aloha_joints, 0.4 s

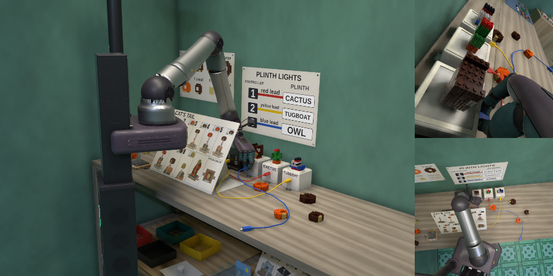R joints -36 62 1 92 132 -51 -26, 480 173 48, 6 1 -100, 22 -97 0, 6, tips 10 35 124, 18 55 125, 6 56 125, -10 43 56, -22 42 51. Torso joints 793. Base. Camera -212 -1426 602, 29 93 -24, 95 -30 0
[-0.631, 1.089, 0.017, 1.609, 2.300, -0.893, -0.445, 0.07, 0.010, 0.035, 0.124, 0.018, 0.055, 0.125, 0.006, 0.056, 0.125, -0.010, 0.043, 0.056, -0.022, 0.042, 0.051, 0.793, 0.000, 0.000, 0.000]

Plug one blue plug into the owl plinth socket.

[-0.617, 1.102, 0.026, 1.568, 2.312, -0.911, -0.462, 0.00, 0.023, 0.075, 0.103, 0.019, 0.036, 0.116, 0.005, 0.035, 0.112, -0.010, 0.043, 0.056, -0.021, 0.042, 0.051, 0.793, 0.000, 0.000, 0.000]
